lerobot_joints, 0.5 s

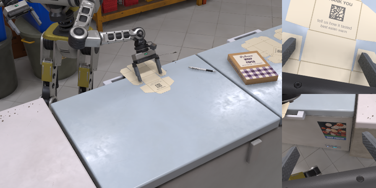R joints 66 33 -45 140 -107 84 31, 330 1 251, 33 68 -65, 90 -44 0, 110. L joints 76 2 108 123 144 80 -85, 249 567 16, 36 39 -85, 74 -68 0, 110. Torso joints 406. Camera 1677 906 1044, -76 -21 -62, -25 97 -1
{"right_j1.pos": 66.4, "right_j2.pos": 32.8, "right_j3.pos": -45.3, "right_j4.pos": 139.6, "right_j5.pos": -107.3, "right_j6.pos": 83.9, "right_j7.pos": 30.9, "right_grip.pos": 100, "left_j1.pos": 75.6, "left_j2.pos": 1.7, "left_j3.pos": 107.7, "left_j4.pos": 123.1, "left_j5.pos": 143.6, "left_j6.pos": 80.1, "left_j7.pos": -85.5, "left_grip.pos": 100, "t1.pos": 405.9}

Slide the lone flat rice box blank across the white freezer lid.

{"right_j1.pos": 66.6, "right_j2.pos": 32.7, "right_j3.pos": -45.3, "right_j4.pos": 139.6, "right_j5.pos": -107.1, "right_j6.pos": 84.0, "right_j7.pos": 30.9, "right_grip.pos": 100, "left_j1.pos": 76.2, "left_j2.pos": 1.9, "left_j3.pos": 106.5, "left_j4.pos": 124.4, "left_j5.pos": 140.8, "left_j6.pos": 81.2, "left_j7.pos": -85.1, "left_grip.pos": 100, "t1.pos": 405.0}
